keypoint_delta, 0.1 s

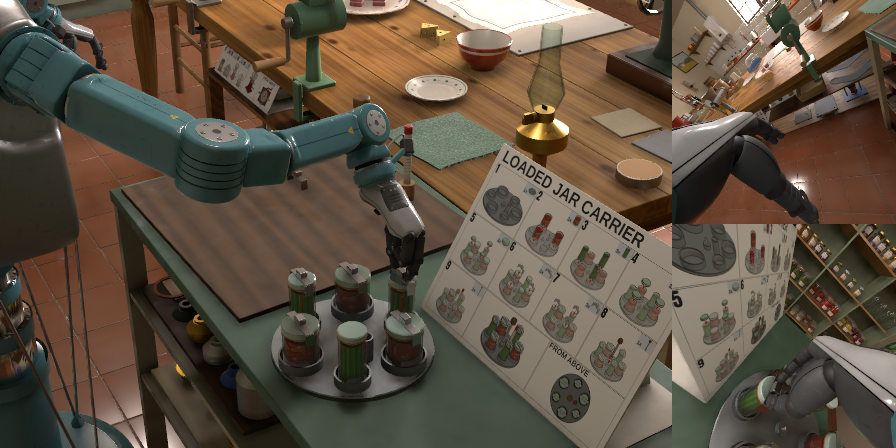R 92 913 1372, 0 100 0, 47 0 -88, 13, tips 15 27 124, 15 64 125, 6 45 63. L -548 899 2104, 0 100 0, -55 0 -83, 96, tips 15 12 123, 21 -106 124, 4 -106 125. Base. Camera 1036, -1 52 85, 100 1 0

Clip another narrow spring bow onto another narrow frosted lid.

R495483512496500504504500496t500498500i500505500m500499504 L500500500
